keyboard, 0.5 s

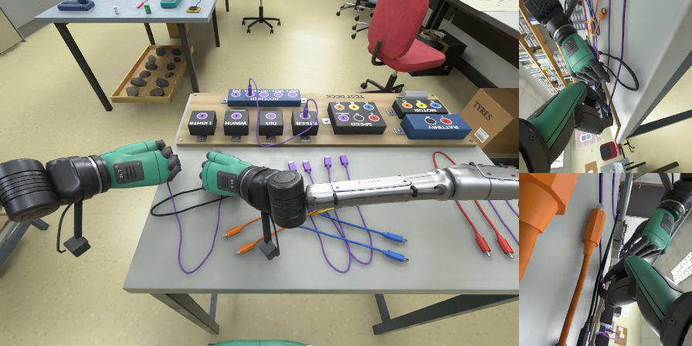R -75 389 331, -5 56 83, -100 -6 -2, 0, tips 14 37 124, 15 60 126, 7 44 63, -10 41 57, -22 41 51. L -191 360 329, 1 55 83, -100 4 -2, 2, tips 14 -35 124, 16 -60 126, 7 -45 64, -10 -43 56, -22 -42 51. Base. Head 0 40. Camera 400, 0 77 64, 100 0 0

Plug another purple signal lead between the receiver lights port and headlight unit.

R> a1 r67 s11 k15 l1 x1 thumb -1 -8 4 index -1 9 4 ring 0 2 -1 L> r52 s12 k14 x2 thumb -1 0 0
